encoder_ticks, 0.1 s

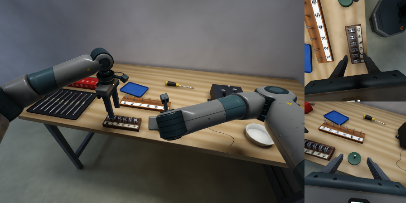R joints 81 23 -93 133 -142 105 105, 568 -54 72, 68 -2 -73, -2 -100 0, 96. L joints 82 35 -75 97 -95 101 -39, 634 186 85, 0 0 -100, -99 17 0, 60. Torso joints 614. Camera 141 1 549, 77 0 -64, 0 -100 0
2970,2312,990,3560,434,3242,3242,96,2981,2443,1194,3146,962,3195,1601,60,614

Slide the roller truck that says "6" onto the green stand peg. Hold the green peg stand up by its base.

2975,2317,952,3520,412,3187,3237,90,2968,2444,1188,3146,950,3183,1598,48,614
